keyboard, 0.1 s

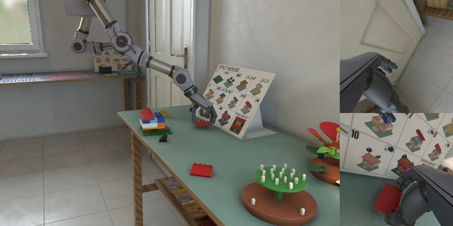R 148 394 1310, -5 100 1, 99 5 -14, 57, tips 14 11 124, 24 83 125, 5 84 125, -11 40 62, -27 38 56. L -282 277 2096, -49 85 20, -87 -48 -13, 96, tips 15 12 123, 26 -105 124, 5 -106 125, -16 -106 122, -39 -101 104. Base. Camera 428, 0 26 97, 100 0 0

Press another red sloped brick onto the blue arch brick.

R> a6 r10 s2 e2 x15 ring 0 0 -1
